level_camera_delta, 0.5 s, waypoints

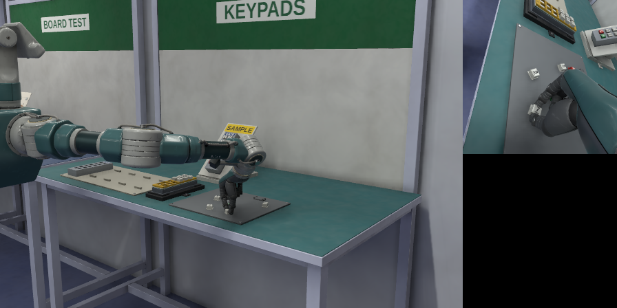R -8 459 1440, 0 100 0, -45 0 89, 3, tips 15 34 124, 16 59 126, 7 44 68, -9 40 60, -21 40 54. Base. Camera 1300, 0 20 98, 100 0 0

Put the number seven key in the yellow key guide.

R484445519505516502497t502512496i502488496m500501495r499501497l500501498 B500500500
